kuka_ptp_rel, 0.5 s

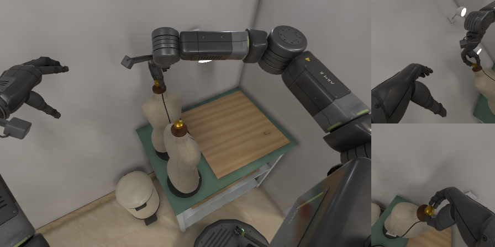R joints 103 23 -92 75 62 -87 74, 619 -140 1186, 3 -4 -100, 92 -39 4, 29, tips 14 24 124, 24 69 126, 6 67 125, -10 43 56, -22 42 51. L joints 79 27 -30 64 88 -69 -31, 643 144 1317, 33 -47 -82, -47 67 -58, 96, tips 15 12 123, 21 -106 124, 4 -106 125, -13 -107 122, -28 -104 102. Torso joints 388. Base. Camera 164 170 1640, 44 -41 -80, -72 -70 -3

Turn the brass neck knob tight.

R: PTP_REL {A1 -6.67, A2 8.12, A3 10.63, A4 -4.53, A5 23.09, A6 18.94, A7 -64.19}
R: GRIP(30.9)
R: SET_thumb({thumb_x 1.1, thumb_y -0.7, thumb_z 0.1})
R: SET_index({index_x 0.0, index_y 1.4, index_z 0.0})
R: SET_middle({middle_x 0.0, middle_y 2.4, middle_z 0.4})
R: SET_ring({ring_x 0.7, ring_y -1.6, ring_z 7.3})
R: SET_little({little_x 0.5, little_y -1.8, little_z 4.8})
